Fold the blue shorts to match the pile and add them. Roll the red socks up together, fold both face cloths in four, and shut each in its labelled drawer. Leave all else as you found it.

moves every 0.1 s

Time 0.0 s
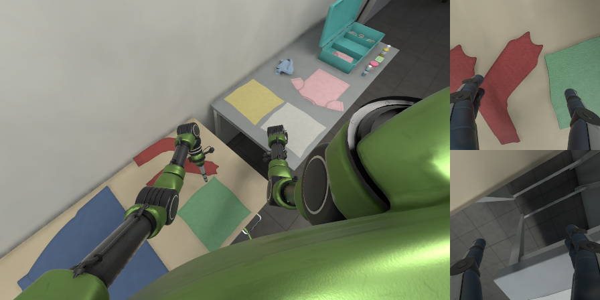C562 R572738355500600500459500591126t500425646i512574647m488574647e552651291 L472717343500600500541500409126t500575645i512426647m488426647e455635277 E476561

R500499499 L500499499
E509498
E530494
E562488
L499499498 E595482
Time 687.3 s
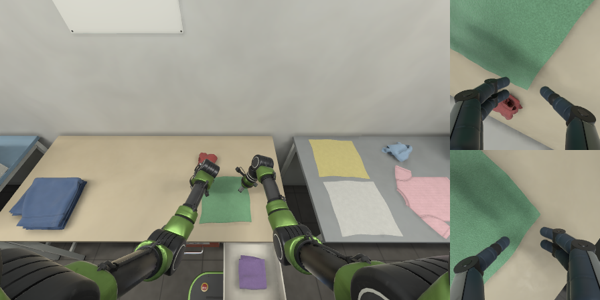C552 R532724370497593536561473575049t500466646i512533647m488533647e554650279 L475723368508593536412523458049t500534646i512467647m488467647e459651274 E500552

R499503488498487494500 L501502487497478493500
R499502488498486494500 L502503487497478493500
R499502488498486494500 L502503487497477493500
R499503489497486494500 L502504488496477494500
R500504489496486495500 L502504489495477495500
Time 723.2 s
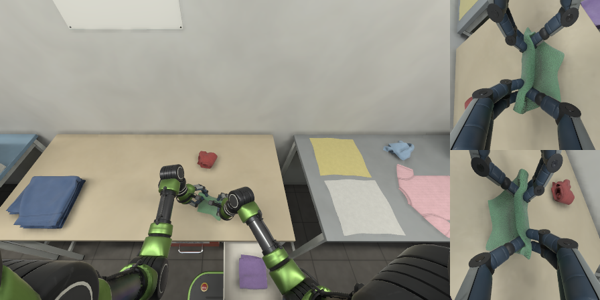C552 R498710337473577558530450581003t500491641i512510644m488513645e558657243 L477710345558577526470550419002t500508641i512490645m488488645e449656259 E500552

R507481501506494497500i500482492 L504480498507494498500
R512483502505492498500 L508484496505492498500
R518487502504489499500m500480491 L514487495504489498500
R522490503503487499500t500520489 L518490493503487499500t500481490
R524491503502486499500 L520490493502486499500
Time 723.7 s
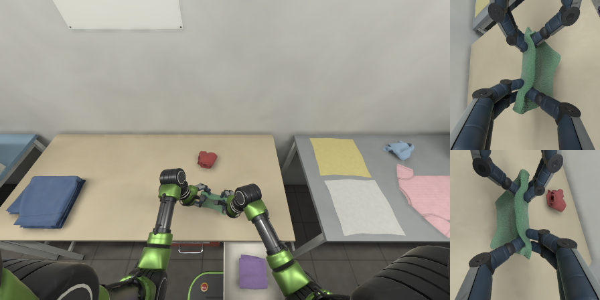C552 R503705339466574558518445581002t500491641i512509645m488512645e559657241 L482705344555574538481555419002t500508641i512490645m488488645e449657251 E500552

R524491504502486499500 L521491492502486500500
R524491504502486500500 L521491492502486499500
R524491504502486500500i500482491 L521492492502486499500
R522492504501486500500 L520492493502486499500
R516494503501490499500 L514494494
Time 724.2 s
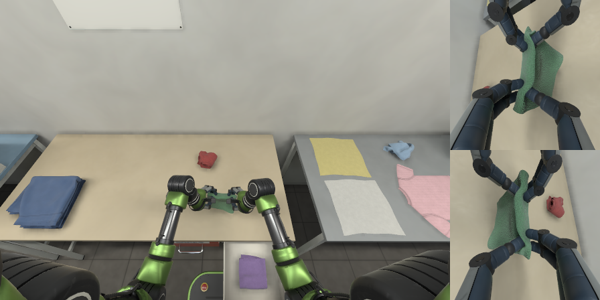C552 R512701341455573552503443582002t500491641i512509645m488512645e559657242 L490701341547573550497558418002t500508641i512490644m488488645e448657244 E500552

hold
Lt500481490
R502499499 L500499499500499500500
L500499499
hold
hold
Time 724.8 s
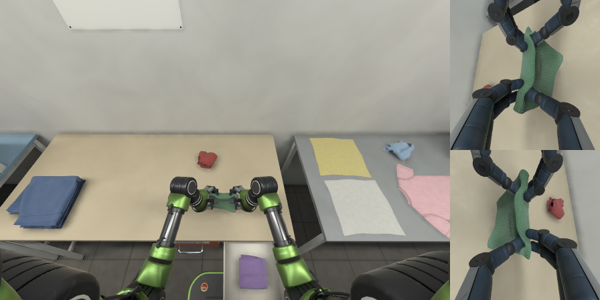C552 R513701341454573551500443582002t500491641i512509645m488512645e558657243 L491701341545573551500558418001t500508641i512490645m488488645e448657243 E500552

hold
hold
B496497500
B487491500
B476483500
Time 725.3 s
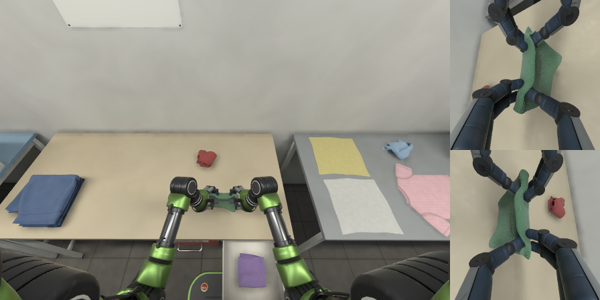C552 R514701340455573551499443582002t500491641i512509645m488512645e560657241 L492701340546573551500557418001t500508641i512490645m488488645e449657241 E500552

B466476500
L503497494 B457470500
B452466500
B449465500
B449465500
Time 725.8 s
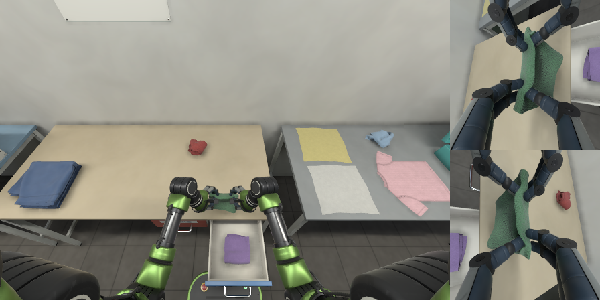C552 R513701341454573551500442582002t500491641i512509645m488512645e556657246 L491701341545573551500558418001t500508641i512490645m488488645e445657246 E500552

B452466500
B457469501
B464475501
B472481500
B483488499
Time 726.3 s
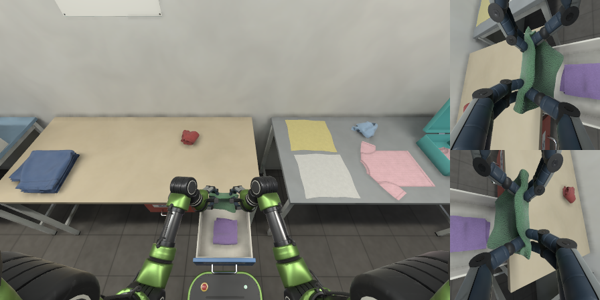C552 R513701342454573551500442582002t500491641i512509645m488512645e556657246 L491701342545573552500558419001t500508641i512490645m488488645e446657245 E500552

B493495500
hold
hold
hold
hold
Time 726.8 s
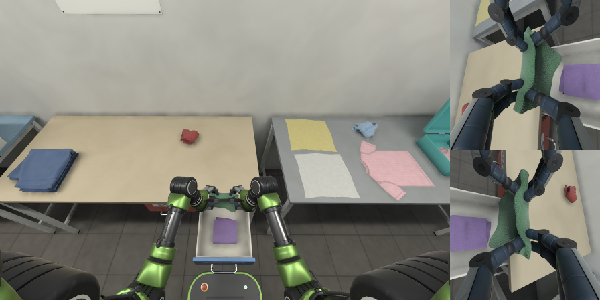C552 R514701340454573551499443582002t500491641i512509645m488512645e559657242 L492701341546573551500558418001t500508641i512490645m488488645e449657242 E500552

hold
R501499498 L501499498
hold
hold
L499500500
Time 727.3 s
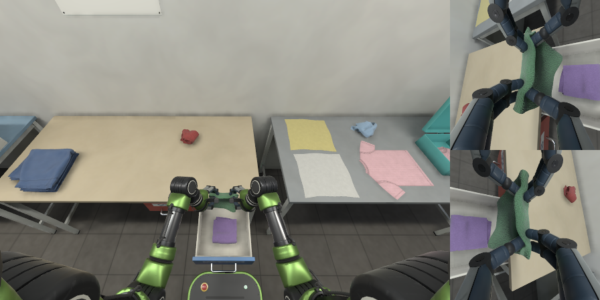C552 R513701341454573551500443582002t500491641i512509645m488512645e558657243 L491701341545573551500558418001t500508641i512490645m488488645e448657243 E500552

R500499499
hold
hold
hold
hold
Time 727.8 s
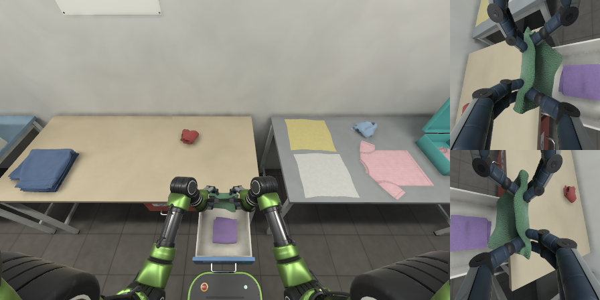C552 R513701341454573551500443582002t500491641i512509645m488512645e558657243 L491701341545573551500558418001t500508641i512490645m488488645e448657243 E500552

hold
hold
hold
hold
hold
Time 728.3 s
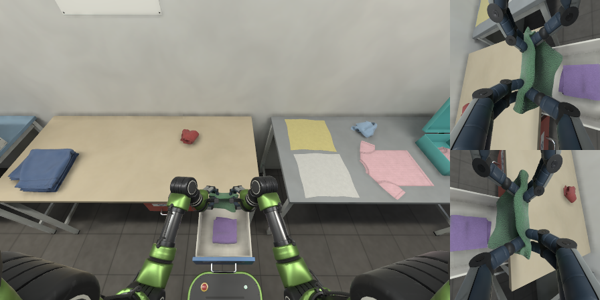C552 R513701341454573551500443582002t500491641i512509645m488512645e558657243 L491701341545573551500558418001t500508641i512490645m488488645e448657243 E500552

hold
hold
R502513497 L501513498
R503527496 L502526496
R504538494499501500500 L503537494499500500500
R504542493 L504541494
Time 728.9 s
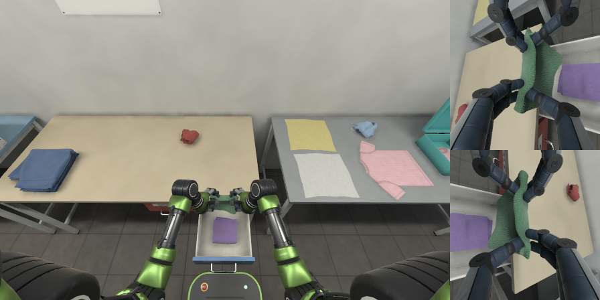C552 R514707340454573551500443582002t500491641i512509645m488512645e559657242 L492707340545573551500558418001t500508641i512490644m488488645e448657242 E500552

R505543493 L504543494499500500500
R504543494 L504543495499500500500
R503540497 L502540497
R502536501 L501535501500500500500
R501532504 L500532504
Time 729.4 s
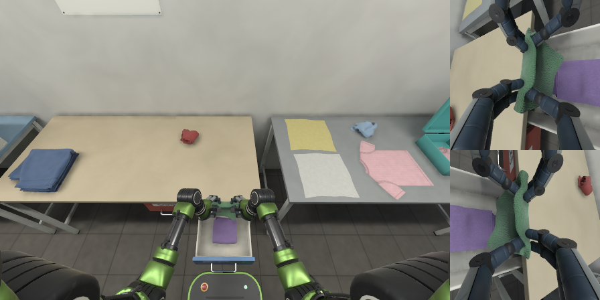C552 R515722339455573551500443582002t500491641i512509645m488512645e558657242 L493722339545574550500556417001t500508641i512490644m488488645e448657243 E500552

R501530505501500500500 L500531505501500500500
R500530506 L500531506
R500529505 L500529505501500500500
R500526504 L499526504
R500522500 L499522501
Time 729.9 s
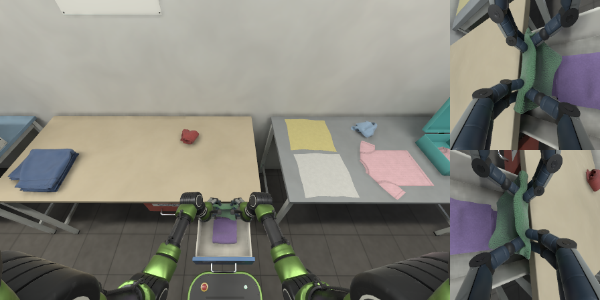C552 R515736341455573551501443582002t500491641i512509645m488512645e557657247 L494736342546573551500557418001t500508641i512490644m488488645e449657248 E500552

R500516495 L499516495
R500511489 L499511488
R500508484 L500508484
R500506482 L500506482
R500505483 L500505483
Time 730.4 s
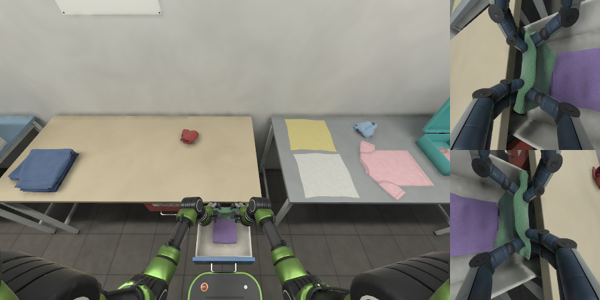C552 R515741338455573551501443582002t500491641i512509645m488512645e558657246 L494741338546573551500557418001t500508641i512490644m488488645e449657246 E500552

R501504484 L500504484
R501504485 L500504485
R500504486499500500500 L499503486499500500500
R500504485 L499504485
R500503486 L499503485
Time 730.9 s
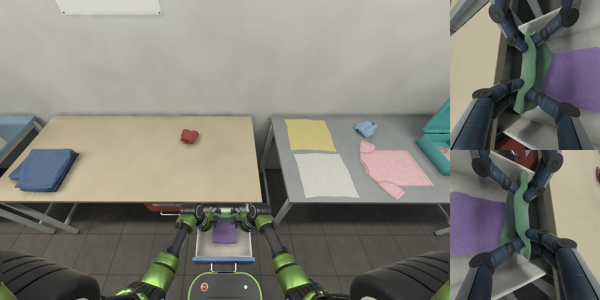C552 R515743333455573551501443582002t500491641i512509645m488512645e559657241 L494742333546573551500557418001t500508641i512490644m488488645e448657242 E500552

R500502489
L500501494
hold
hold
hold
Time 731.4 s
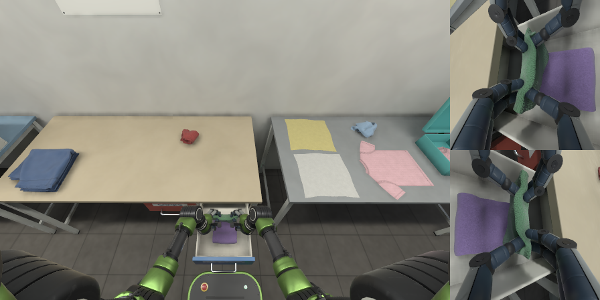C552 R515743330455573551501444583002t500491641i512509645m488512645e559657240 L494743330546574550500556417001t500508641i512490644m488488645e447657241 E500552

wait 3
L499499499
hold
hold
R500501494499500500500 L499502494499500500500
R500503488 L498504488498500500500
R500505483498499499500 L498505483
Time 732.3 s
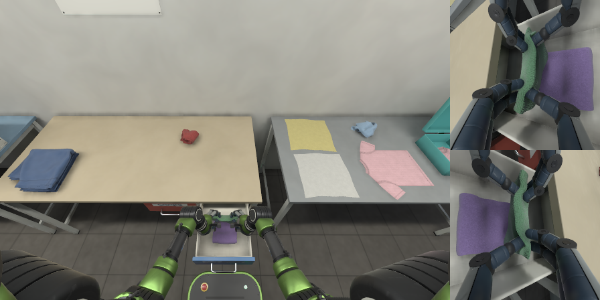C552 R515744328455574550501444583002t500491641i512509645m488512645e559657239 L493744329546574549500556417001t500508641i512490644m488488645e447657240 E500552

R500506481498499499500 L498506481498500500500
R500509480498499499500 L498508480498500500500
R501511480497500500500 L499511480497500500500
R501513480497500500500 L499513479497500500500
R501513480497500500500 L499513480497500500500
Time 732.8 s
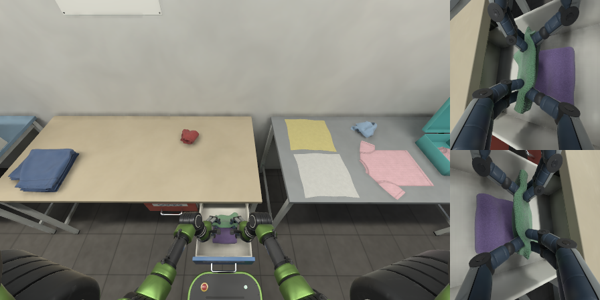C552 R515748321455576547500447585002t500491641i512509645m488511645e560657236 L493748321546576547499553415001t500508641i512490644m488488645e446657236 E500552

R501514481497500500500 L499514481497500500500
R501515482496500500500 L499515482496500500500
R501517483495500500500 L499516483495500500500
R501517484495500500500 L499516485495500500500
R501517486495500500500 L499516487495500500500i500518491
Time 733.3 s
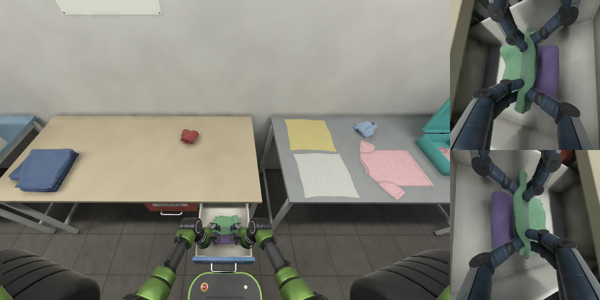C552 R515754314455578543500452588002t500491642i512509645m488511645e561657235 L493754315546578543499548412001t500508641i512490644m488488645e446657236 E500552

R501516488495500500500 L499516489495500500500
R501516490495500500500 L500516490495500500500
R501516491495500500500 L499516491496500500500
L499511493497500500500
R501507496
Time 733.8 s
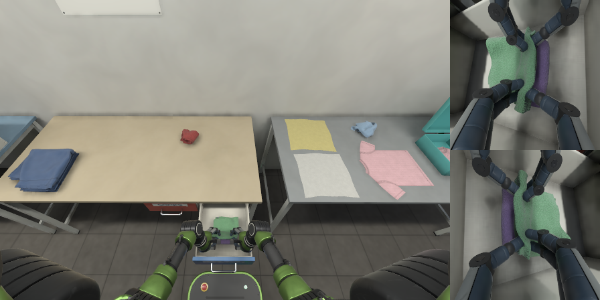C552 R515760311455581538500457590002t500491642i512509645m488511645e560657238 L493760311546581538499543410001t500508641i512491644m488488645e447657239 E500552

L500502498
hold
hold
hold
R501497499497500499500t500518491i500486493m500484493 L499498499497500500500t500484491i500515493m500517492
R502495499495500499500t500503498i500499498m500497498 L499496499495500500500t500498498i500502498m500504497
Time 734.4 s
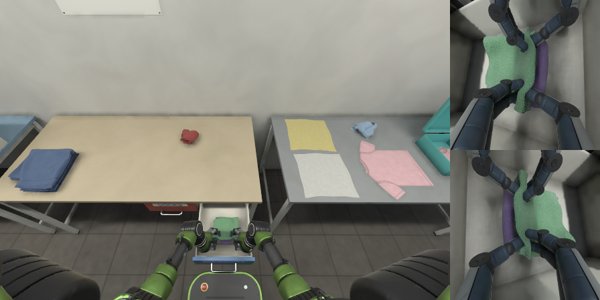C552 R515761310455581537500458591002t500491642i512509645m488511645e560657239 L493761310546581537499542409002t500508641i512491644m488488645e447657239 E500552

Rt500486503i500515501m500512501 L500495499495500500500t500516504i500486502m500489501
R501497499497500500500t500480504i500519502m500517502 Lt500522504i500481502m500484501
Rt500479503i500520502m500517501 Lt500522504i500481502m500482502
Rt500488501i500510501m500509501 Lt500511501i500490501m500490501
Rt500496500m500503500 Lt500503500m500497500
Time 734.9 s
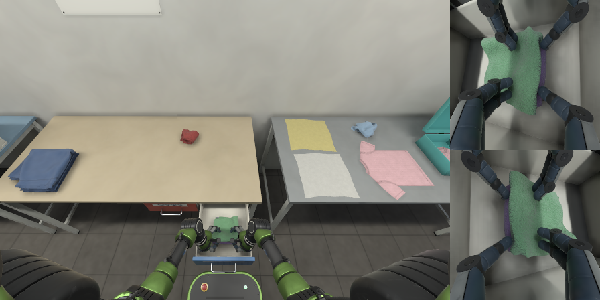C552 R515760310455583534500462593040t500471645i512528646m488528647e559657239 L493760310546583533499538407041t500530646i512472647m488472647e447657240 E500552

Rt500501500 Lt500499500
hold
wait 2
R500496499499500500500 L500497498499500500500
R500493497498500500500 L500494497498499500500
R500491496497500500500 L500491496497499500500
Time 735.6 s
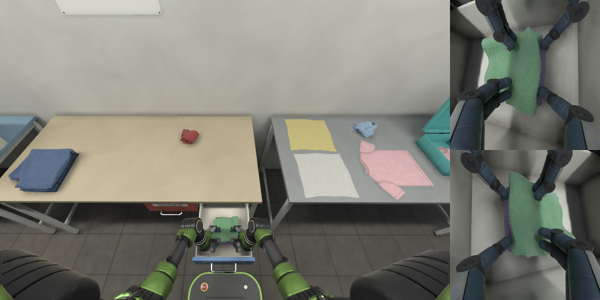C552 R515759310455583533500464593042t500470645i512529647m488530647e559657239 L493759309545583532500536407042t500530646i512471647m488471646e447657240 E500552

R500490496497499501500 L500489496497500500500
R500486497 L500486496
R500482497 L500482497
R500480497 L500480498
R500478497 L500478498
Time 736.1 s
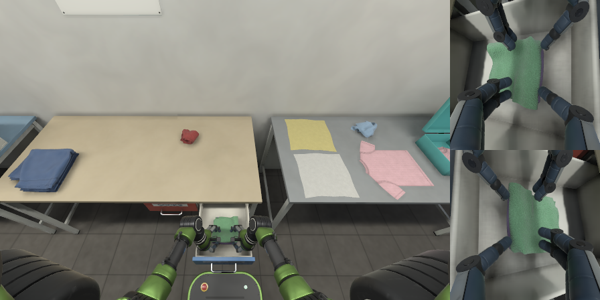C552 R515753308454584530500466594042t500470645i512529647m488530647e560657236 L493753308545584530500534406042t500530646i512471647m488471646e446657237 E500552

R500475499501500500500 L500475499501500500500
R500472501502500500500 L500472501502500500500
R500470502503500500500 L500470502503500500500
R500469503 L500469503503500500500
R499469503503500500500 L500469503503500500500
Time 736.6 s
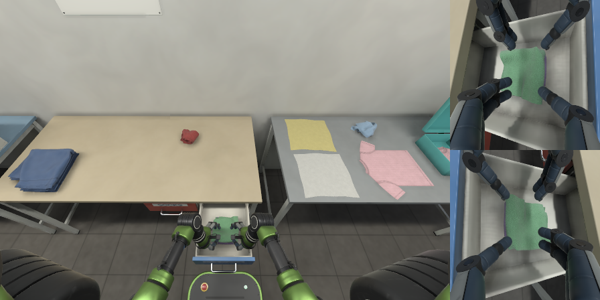C552 R515743309454583532500464593042t500470645i512529647m488530647e562656231 L493743309545583532500536407042t500530646i512471647m488471646e445656232 E500552

R499470503503500500500 L500470503503500500500
R499478503 L500478502
hold
R500495500
hold
